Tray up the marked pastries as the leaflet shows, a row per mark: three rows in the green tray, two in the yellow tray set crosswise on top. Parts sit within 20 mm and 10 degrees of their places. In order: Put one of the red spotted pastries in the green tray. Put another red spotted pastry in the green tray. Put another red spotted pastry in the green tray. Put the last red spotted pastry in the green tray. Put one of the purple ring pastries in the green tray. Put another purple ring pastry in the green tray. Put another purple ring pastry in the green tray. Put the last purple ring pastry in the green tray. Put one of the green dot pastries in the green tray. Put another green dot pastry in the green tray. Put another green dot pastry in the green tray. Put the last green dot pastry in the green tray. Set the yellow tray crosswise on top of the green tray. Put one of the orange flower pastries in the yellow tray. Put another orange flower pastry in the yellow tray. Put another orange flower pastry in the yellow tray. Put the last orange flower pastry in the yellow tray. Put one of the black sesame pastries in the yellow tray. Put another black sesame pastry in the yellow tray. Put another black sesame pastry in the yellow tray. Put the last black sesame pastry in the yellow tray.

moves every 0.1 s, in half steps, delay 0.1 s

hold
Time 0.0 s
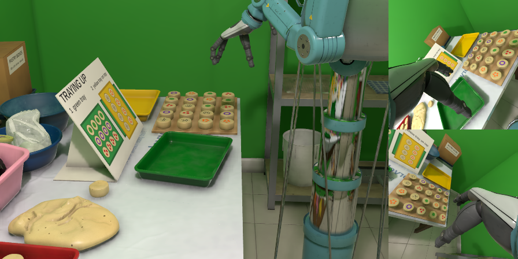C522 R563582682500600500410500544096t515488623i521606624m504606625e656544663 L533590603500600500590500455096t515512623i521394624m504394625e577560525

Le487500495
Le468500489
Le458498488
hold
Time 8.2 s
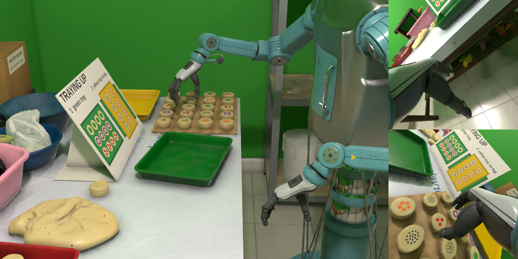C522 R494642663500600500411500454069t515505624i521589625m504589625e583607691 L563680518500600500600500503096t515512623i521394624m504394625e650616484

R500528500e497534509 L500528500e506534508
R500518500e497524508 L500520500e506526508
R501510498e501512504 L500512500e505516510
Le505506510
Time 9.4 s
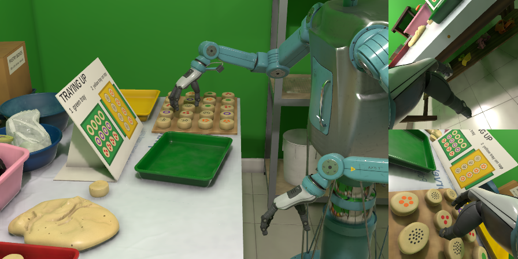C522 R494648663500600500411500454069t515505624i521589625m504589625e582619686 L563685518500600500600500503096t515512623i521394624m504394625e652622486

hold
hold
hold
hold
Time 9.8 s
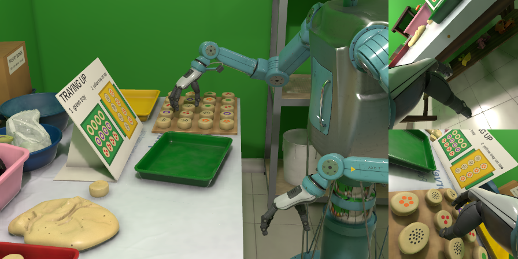C522 R494648663500600500411500454069t515505624i521589625m504589625e582622682 L563685518500600500600500503096t515512623i521394624m504394625e652622486

R500530500
R501558498e512520483
R501550498
R498524499499500502500
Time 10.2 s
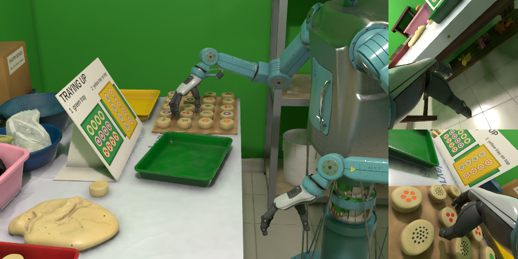C522 R494656663500600500411500454069t515505624i521589625m504589625e584624680 L563685518500600500600500503096t515512623i521394624m504394625e652622486

R500510500
R500504500
hold
hold
Rt500504500i500496500m500497500
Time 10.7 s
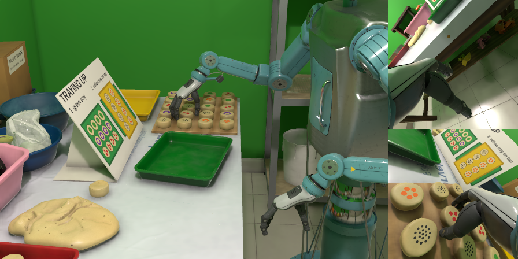C522 R494657663500600500411500454067t515506624i521588625m504588625e584625679 L563685518500600500600500503096t515512623i521394624m504394625e652622486

Rt500509500i500490500m500492500
Rt500513500i500487500m500488500
Rt500512500i500487500m500488500
Rt500506500i500488500m500488500
Rt500501500i500499500m500500499
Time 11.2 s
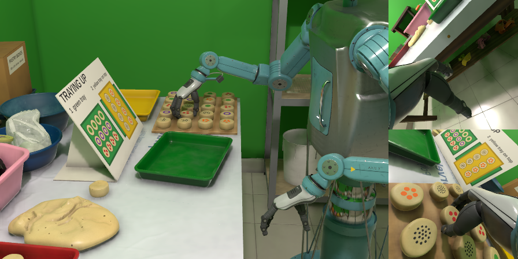C522 R494657663500600500411500454048t515514625i521577625m504577626e584625679 L563685518500600500600500503096t515512623i521394624m504394625e652622486

Rt500506499i500499499
Rt501511499i500498499m500501499
R500496500
R500476500t501509499i499493500m500496500
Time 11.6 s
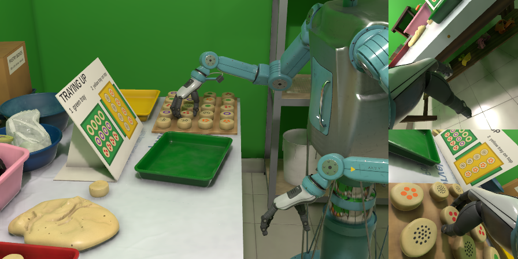C522 R494657663500600500411500454047t515516624i521578625m504578625e584624680 L563685518500600500600500503096t515512623i521394624m504394625e652622486

R501454496m500495499
R510442472i499492499m500495499
R517444445t500509499i500493499
R524464419
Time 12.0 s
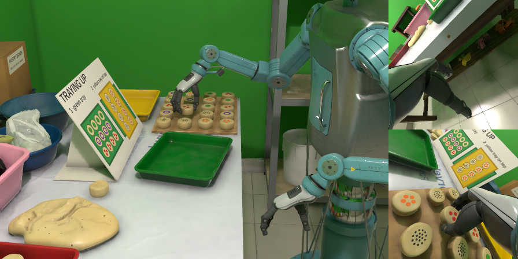C522 R496647659500600500411500454045t515516624i521576625m504576625e582623680 L563685518500600500600500503096t515512623i521394624m504394625e652622486

R528486406
R532498401
R533500399
R533500399e499524449
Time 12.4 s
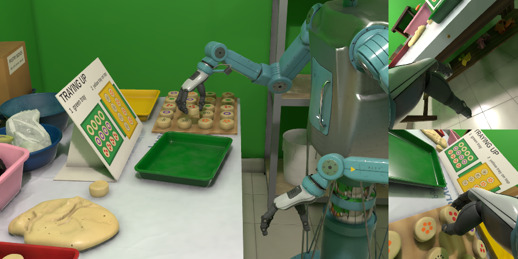C522 R503644636500600500411500454043t515517624i521575625m504575625e583628673 L563685518500600500600500503096t515512623i521394624m504394625e652622486

R531500398e498524444
R530500400e495520446
R532502401t500509499i500493499m500496500e495518446
R532502401500498500500e494518443
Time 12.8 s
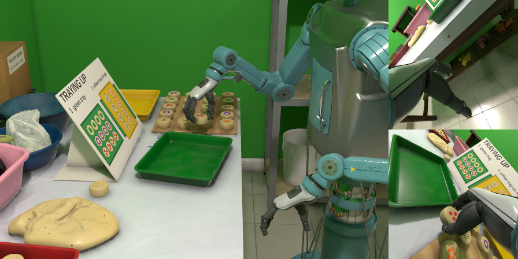C522 R509644615500600500411500454042t515518624i521575625m504575625e582632661 L563685518500600500600500503096t515512623i521394624m504394625e652622486

R531504403
R525506414
R522510429e497504467
R516512453e495498490
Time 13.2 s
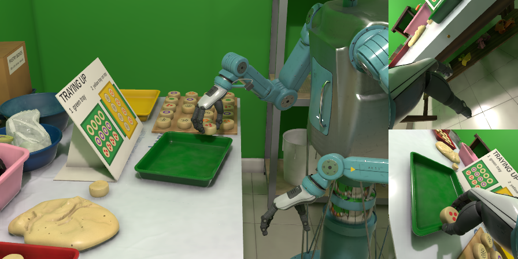C522 R515646596500600500411500454041t515518624i521574625m504574625e581635651 L563685518500600500600500503096t515512623i521394624m504394625e652622486

R509512474e495496502
hold
R501502498
hold
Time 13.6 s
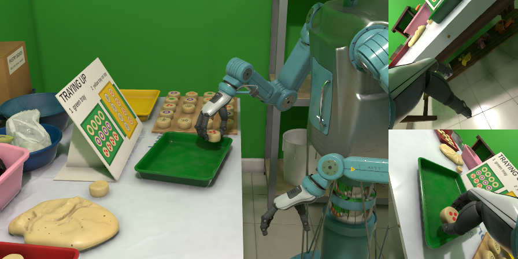C522 R516647593500600500411500454041t515518624i521574625m504574625e581634651 L563685518500600500600500503096t515512623i521394624m504394625e652622486

hold
R503532499
R503562497
R503558497
R502536501
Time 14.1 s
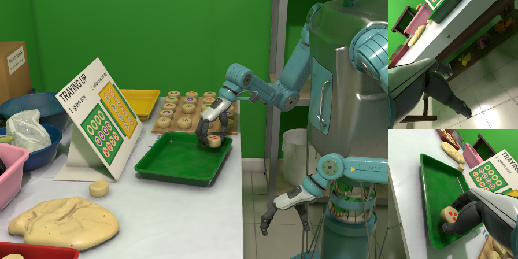C522 R517657592500600500411500454041t515518624i521574625m504574625e585636652 L563685518500600500600500503096t515512623i521394624m504394625e652622486

R502516501
R500504500
hold
hold
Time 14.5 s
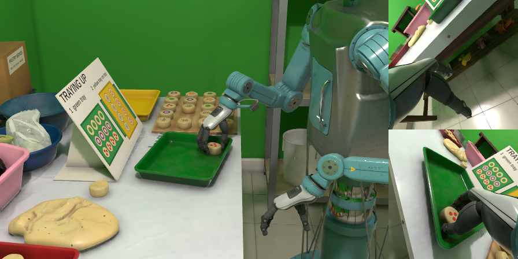C522 R517659593500600500411500454040t515518624i521574625m504574625e586636652 L563685518500600500600500503096t515512623i521394624m504394625e652622486

R500500500t500504500i500497500m500499500
Rt500499500i500500501m500500501
Ri500501500m500501500
Rt500499500i500502500m500502500
Rt500498500i500502499m500503499
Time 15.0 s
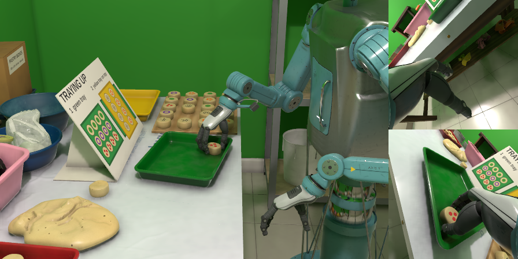C522 R517659592500600500411500454045t515516625i521576626m504576626e586636652 L563685518500600500600500503096t515512623i521394624m504394625e652622486

Rt500497500i500503500m500503500
Rt500492500i500508500m500509500
Rt500492500i500509500m500509500
hold
hold
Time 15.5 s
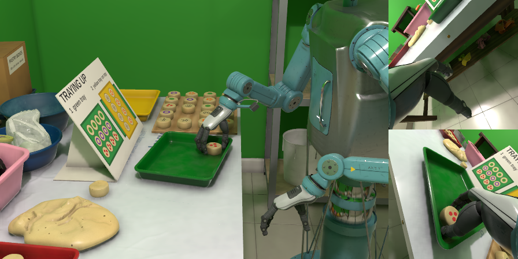C522 R517659593500600500411500454061t515508625i521584625m504584626e586636652 L563685518500600500600500503096t515512623i521394624m504394625e652622486

hold
hold
R500486500
R500462500
R500436506
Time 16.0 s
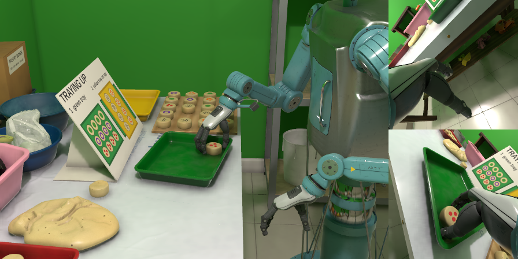C522 R517655593500600500411500454064t515507625i521586625m504586625e584636652 L563685518500600500600500503096t515512623i521394624m504394625e652622486

R502416518
R508416539
R515434568
R519460591
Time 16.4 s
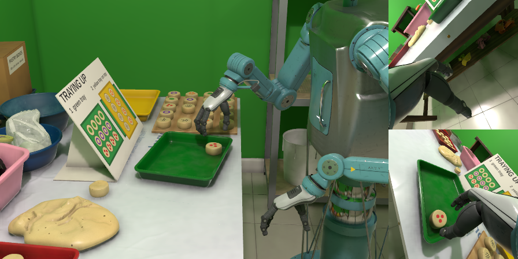C522 R518640599499600500411499454064t515507625i521586625m504586625e580633656 L563685518500600500600500503096t515512623i521394624m504394625e652622486

R520484602
R521496605
R521500605
R521500606
